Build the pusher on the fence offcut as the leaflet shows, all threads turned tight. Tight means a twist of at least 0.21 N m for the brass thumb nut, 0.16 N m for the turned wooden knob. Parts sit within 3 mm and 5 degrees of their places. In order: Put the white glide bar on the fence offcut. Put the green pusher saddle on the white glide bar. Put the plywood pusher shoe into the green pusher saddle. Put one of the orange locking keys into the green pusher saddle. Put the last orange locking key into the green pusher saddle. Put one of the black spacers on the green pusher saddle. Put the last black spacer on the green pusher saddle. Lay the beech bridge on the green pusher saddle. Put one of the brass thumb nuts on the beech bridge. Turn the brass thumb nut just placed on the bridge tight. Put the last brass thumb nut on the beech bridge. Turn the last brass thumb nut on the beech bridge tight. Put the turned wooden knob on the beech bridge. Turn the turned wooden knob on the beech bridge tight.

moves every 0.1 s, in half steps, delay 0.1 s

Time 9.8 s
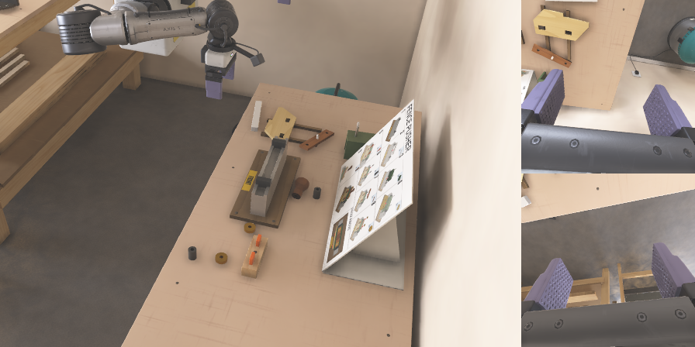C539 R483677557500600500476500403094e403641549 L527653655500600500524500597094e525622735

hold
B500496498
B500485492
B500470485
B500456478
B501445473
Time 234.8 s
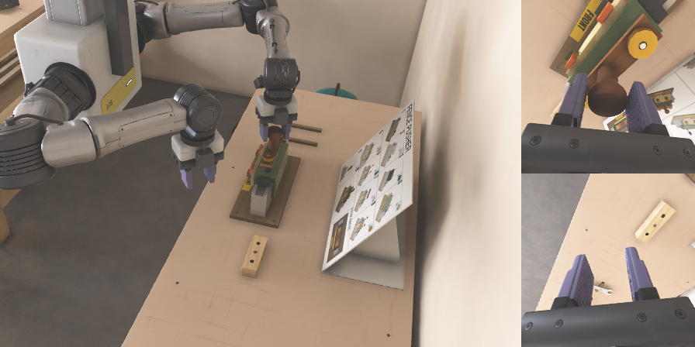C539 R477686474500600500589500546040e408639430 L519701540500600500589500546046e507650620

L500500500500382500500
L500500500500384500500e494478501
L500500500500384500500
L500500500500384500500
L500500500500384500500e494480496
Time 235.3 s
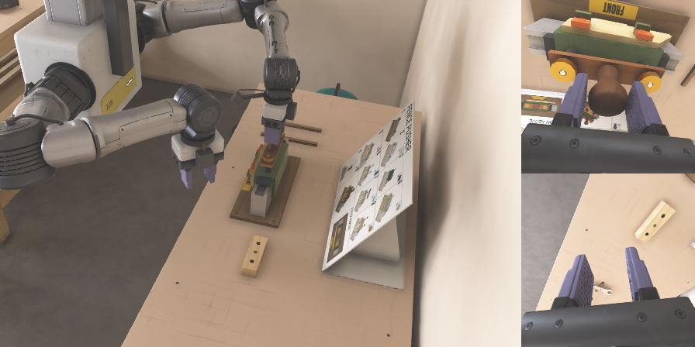C539 R477686474500600500589500546040e408639430 L519701540500600500504500600046e505646620

L500500500500384500500
L500498500500384500500
L500500500500382500500e491476495
L500500500500408500500
L500498500499452498500
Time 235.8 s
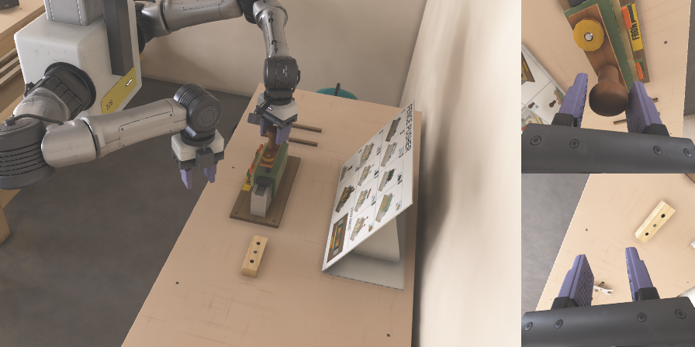C539 R477686474500600500589500546040e408639430 L519701540500600500416500555046e503640618

hold
L500500500
L500500500500502500460
L500500500500500500460
L500500500500500500460
hold
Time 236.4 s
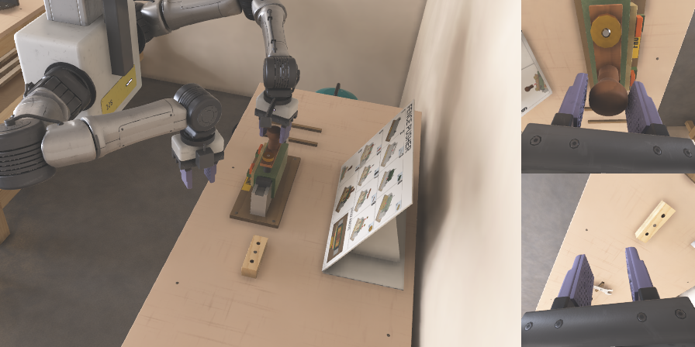C539 R477686474500600500589500546040e408639430 L519701540500600500410500545046e503640619

L500500500500500500460
L500500500500500500490
L500500500500526500490
L500500500501570502490
L500500500501602502500e508522503
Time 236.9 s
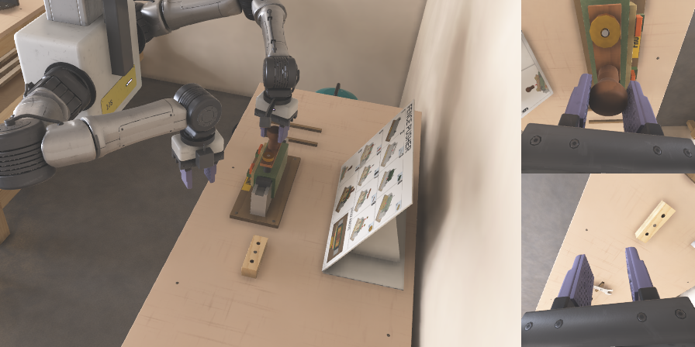C539 R477686474500600500589500546040e408639430 L519701540501600500417501556038e504641619

L500500500501614502500
L500500500500616500500e506518504
L500500500500618500500
L500500500503618501500
L500500500503618501500e504518500
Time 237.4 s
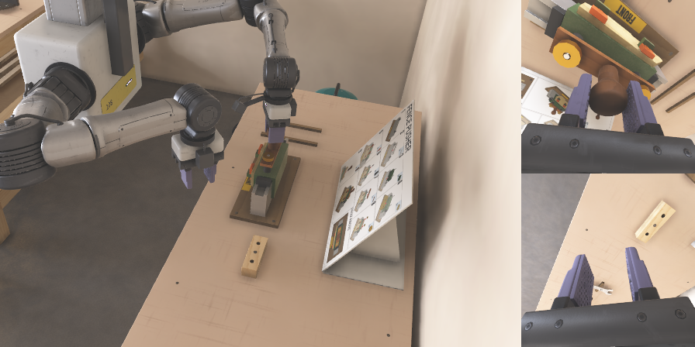C539 R477686474500600500589500546040e408639430 L519701540500600499504501600038e506647620

L500500500502616499500
L500500500502616499500e504514498
L500500500502616499500
L500500500502618499500e502510499
L500500500502618499500
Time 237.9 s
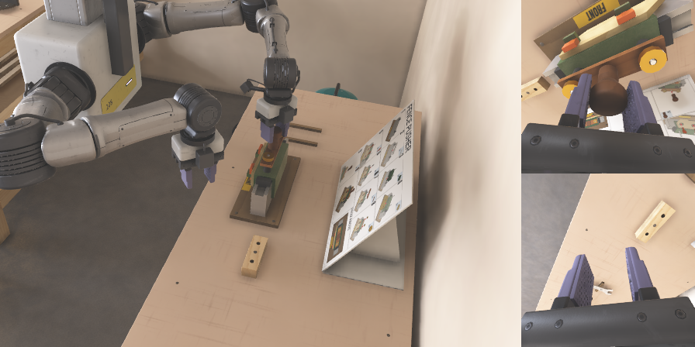C539 R477686474500600500589500546040e408639430 L519701540500600499583500556038e507651621

L502500499502618499500
L502500499500618500500e503514501
L502500499500616500500
L500500500500616500500
L500500500500618500500e502510499
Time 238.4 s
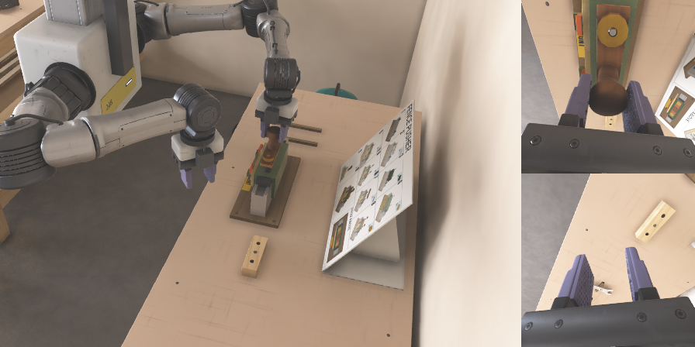C539 R477686474500600500589500546040e408639430 L519701540500600500590501456038e507654620

L500500500500618500500
L500500500500616500500
L500500500500616500500e502512504
L502500499500616500500
L502500499500618500500e501508502
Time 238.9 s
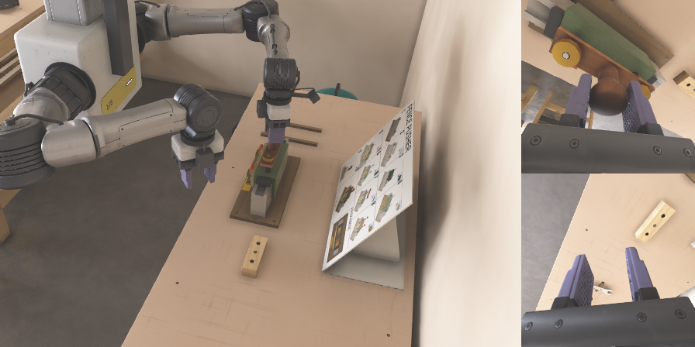C539 R477686474500600500589500546040e408639430 L519701540500600500507500400038e508657621

L500500500500618500500
L500500500500618500500e501506502
L500500500500616500500
L500500500500592500500
L500500500501548502500
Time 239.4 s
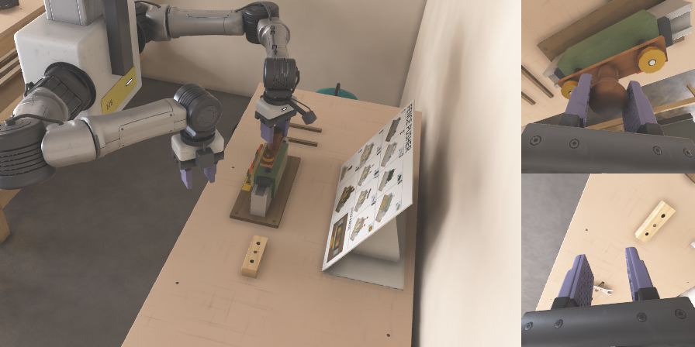C539 R477686474500600500589500546040e408639430 L519701540500600500417500444038e508660621

hold
hold
L500500500500500500500
L500500500500500500510
L500500500500500500508
hold
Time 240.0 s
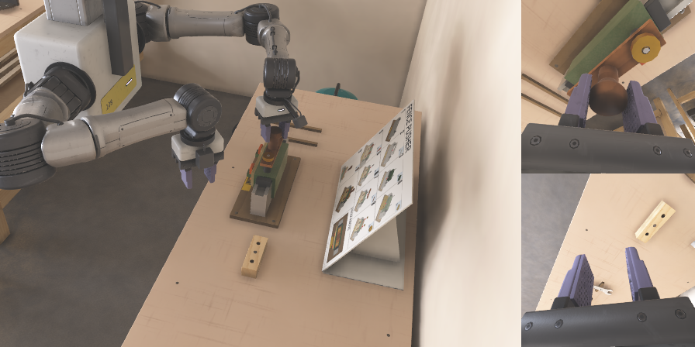C539 R477686474500600500589500546040e408639430 L519701540500600500407500462038e508661621

hold
hold
hold
L500500500500476500500e499492498
L500500500500434500500
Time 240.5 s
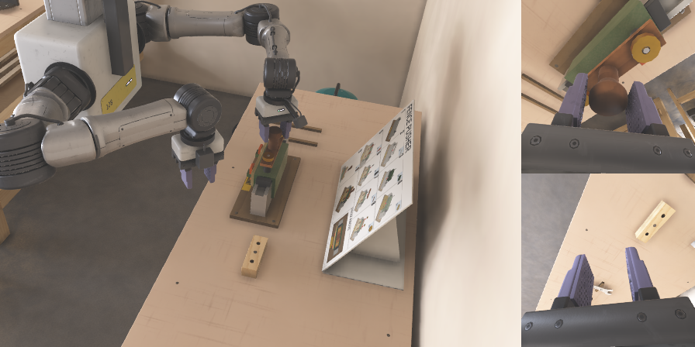C539 R477686474500600500589500546040e408639430 L519701540500600500410500457046e508660621

L500500500500404500500
L500500500500392500500e498488501
L500500500500390500500
L502498499500390500500
L500500500500390500500
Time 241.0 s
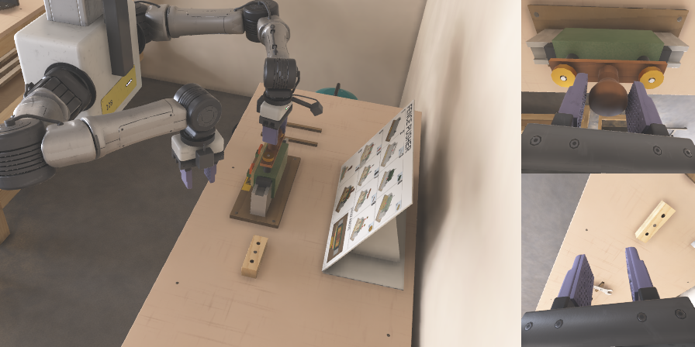C539 R477686474500600500589500546040e408639430 L519701540500600500470500404046e508658621

L500500500500390500500e498488501
L500500500500392500500
L500500500500392500500
L500500500500390500500e498488501
L500500500500390500500
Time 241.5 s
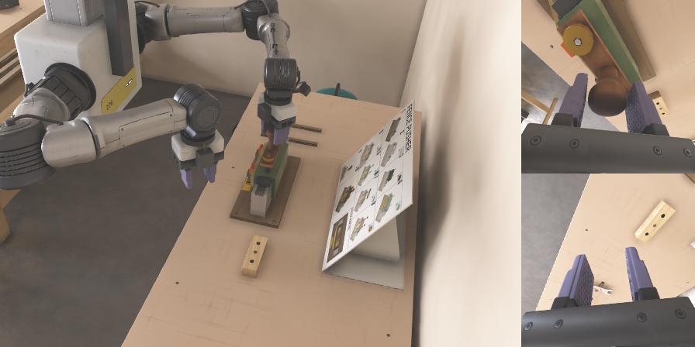C539 R477686474500600500589500546040e408639430 L519701540500600500570500429046e508655621

L500500500500390500500
L500502500500390500500e497486499
L500500500500390500500
L500498500500390500500
L500500500500390500500e497486499
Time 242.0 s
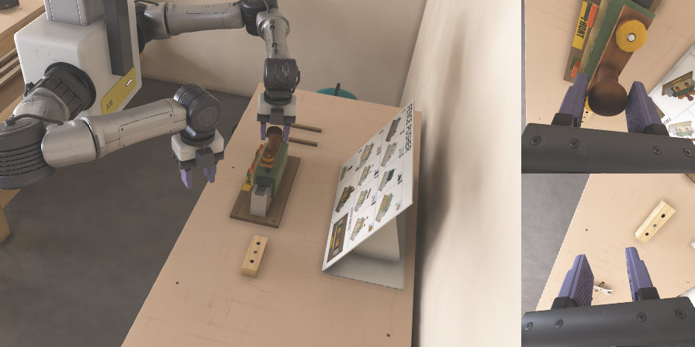C539 R477686474500600500589500546040e408639430 L519701540500600500598500519046e507652621

L500498500500390500500
L500500500500390500500
L500502500500390500500e496484495
L500500500500390500500
L500498500500392500500
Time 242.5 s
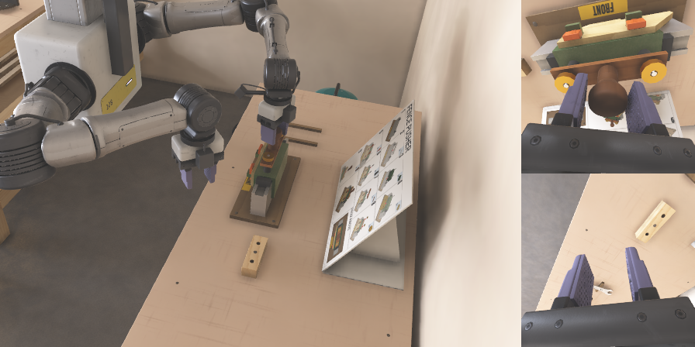C539 R477686474500600500589500546040e408639430 L519701540500600500548500588046e506649620

L500500500500390500500e495482498
L500500500500390500500
L500498500500414500500
L500500500500456500500
hold
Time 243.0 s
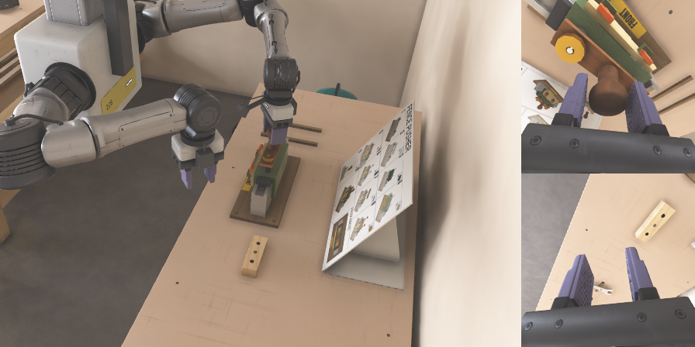C539 R477686474500600500589500546040e408639430 L519701540500600500464500593046e505645620

hold
L500500500500500500460
L500500500500500500460
L500500500500500500460
L500500500500500500460
L500500500500500500490
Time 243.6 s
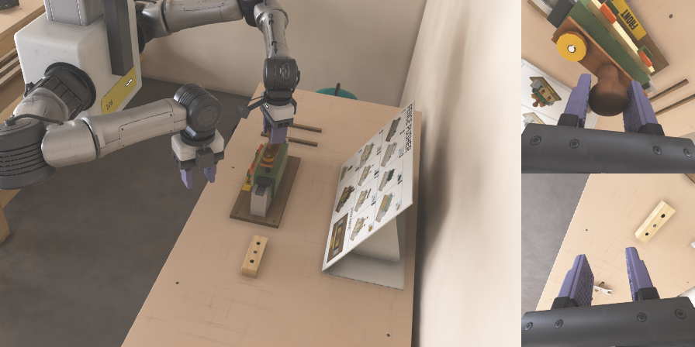C539 R477686474500600500589500546040e408639430 L519701540500600500462500593039e505645620

L500500500500500500490
L500500500500524500490
L500500500500566500500e503508501
L500500500500596500500
L500500500500608500500e503512503
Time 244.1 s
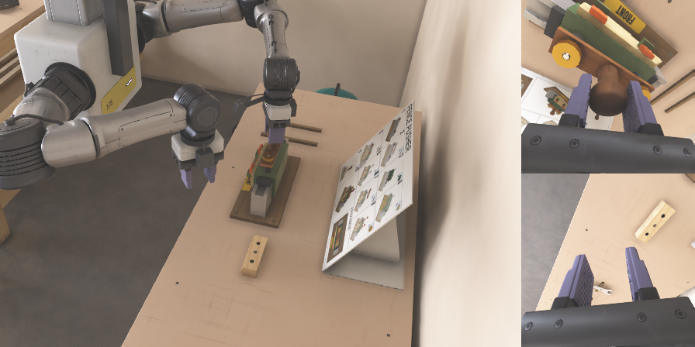C539 R477686474500600500589500546040e408639430 L519701540500600500500500600038e506647620

L500500500500610500500
L500500500500608500500
L500500500500608500500
L500500500500610500500e503510501
L500500500500610500500
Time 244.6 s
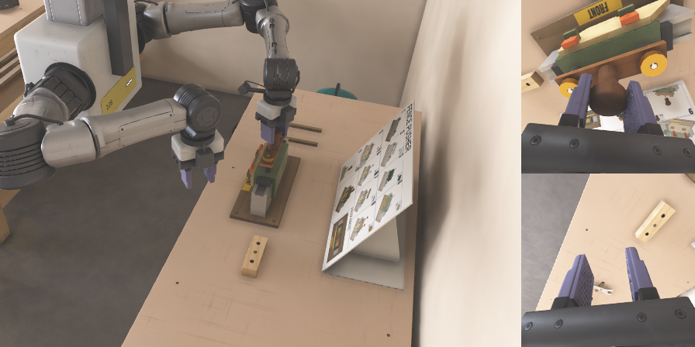C539 R477686474500600500589500546040e408639430 L519701540500600500577500564038e507650621

L500500500500610500500
L500500500500610500500
L500500500500610500500e502510499
L500500500500608500500
L500500500500608500500
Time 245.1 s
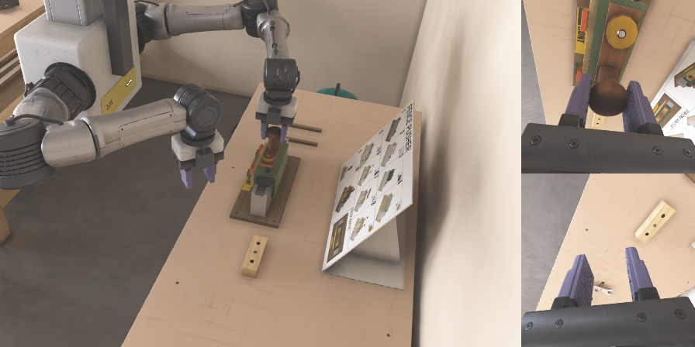C539 R477686474500600500589500546040e408639430 L519701540500600500592500462038e507654621

L500500500500610500500e502510499
L500500500500610500500
L500500500500610500500
L500500500500610500500e502510499
L502500499500586500500
